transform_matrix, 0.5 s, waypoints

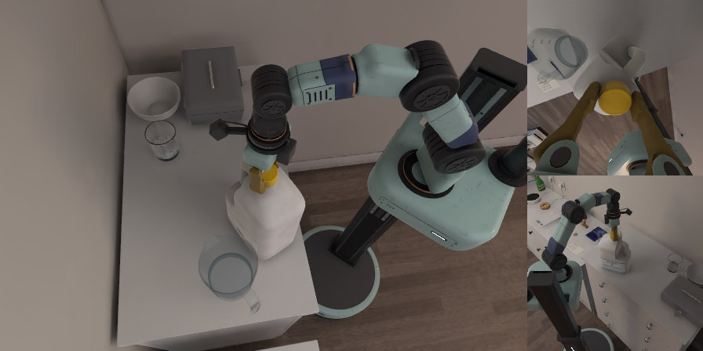R 283 -256 266, -2 0 -100, -99 -16 2, 45. Camera 558 -91 832, -42 -25 -87, -58 81 4
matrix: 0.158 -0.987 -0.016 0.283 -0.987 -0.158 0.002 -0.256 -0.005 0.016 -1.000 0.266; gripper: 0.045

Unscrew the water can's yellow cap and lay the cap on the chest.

matrix: 0.159 -0.987 -0.016 0.281 -0.987 -0.159 0.000 -0.255 -0.003 0.016 -1.000 0.268; gripper: 0.036
